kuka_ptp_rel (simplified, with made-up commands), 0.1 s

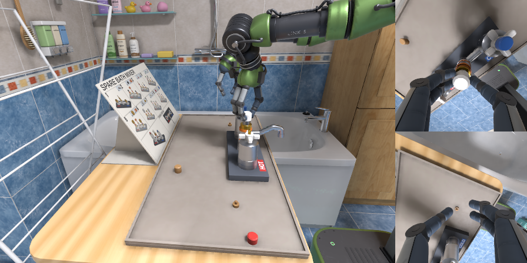R joints 13 24 67 29 -61 132, 660 -308 143, 0 0 -100, -88 -47 0, 29, tips 0 -24 146, 12 23 147, -12 23 146. L joints -19 38 46 30 -101 62, 611 -7 156, 7 6 -100, -74 -66 -9, 25, tips 0 23 146, 12 -18 147, -12 -19 147. Torso joints 791. Base. Camera 686 650 406, 11 -90 -43, -99 -11 -3

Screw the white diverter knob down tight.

L: PTP_REL {A1 -0.81, A2 1.38, A3 -2.63, A4 -5.85, A5 -1.68, A6 -11.13}
L: GRIP(6.1)
L: SET_thumb({thumb_x 0.0, thumb_y -9.9, thumb_z -5.0})
L: SET_index({index_x 0.0, index_y 7.7, index_z -3.0})
L: SET_middle({middle_x 0.0, middle_y 7.7, middle_z -3.0})
